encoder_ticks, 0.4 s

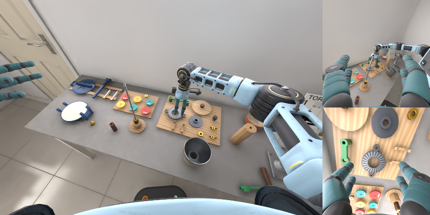R joints 76 27 -89 71 -98 80 56, 551 -134 903, -1 4 -100, -98 19 2, 97, tips 19 -57 131, 19 57 131, -19 58 131, -19 -57 131. L joints 3 50 37 101 -47 91 -127, 412 348 1231, 34 -94 -7, -90 -35 26, 112, tips 19 66 131, 19 -66 131, -19 -66 131, -19 66 131. Torso joints 749. Base. Camera 128 -3 1441, 61 -4 -79, -7 -100 0
2913,2357,1040,2861,930,2961,2681,97,19,-57,131,19,57,131,-19,58,131,-19,-57,131,2079,2621,2472,3193,1512,3079,600,112,19,66,131,19,-66,131,-19,-66,131,-19,66,131,749,0,0,2048

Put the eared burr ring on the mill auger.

2880,2282,1016,2759,896,2921,2678,97,19,-56,131,19,57,131,-19,58,131,-19,-58,131,2079,2620,2473,3195,1512,3079,600,112,19,66,131,19,-66,131,-19,-66,131,-19,66,131,749,0,0,2048
